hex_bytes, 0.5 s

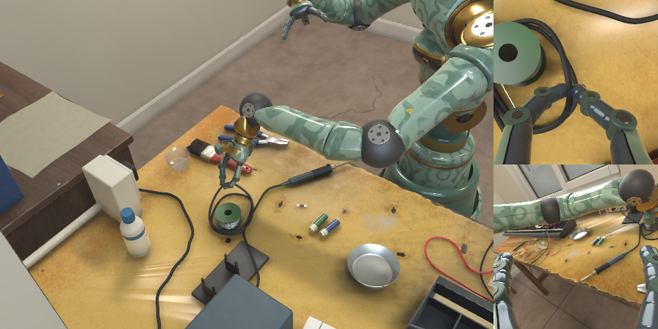R 92 552 992, 4 7 -100, -93 37 -1, 83, tips 0 -50 96, 0 49 97. L -100 742 709, -45 83 -34, -61 -1 80, 1, tips 0 2 97, 0 -10 98. Camera 792, -5 70 71, 100 7 0

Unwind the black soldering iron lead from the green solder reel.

7FF7FC7FD7FF80080000080080080080080080088355D5F58047D7805FFF800800800800800800
